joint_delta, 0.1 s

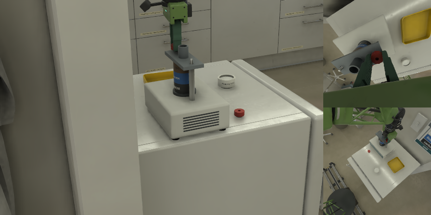R joints 9 45 79 1 56 -168, 976 -151 192, 0 1 -100, -38 -93 -1, 27. Torso joints 664. Base. Camera 1712 963 627, -47 -78 -42, -84 54 -4

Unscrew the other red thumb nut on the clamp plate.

R500500500500500500510 B500500500
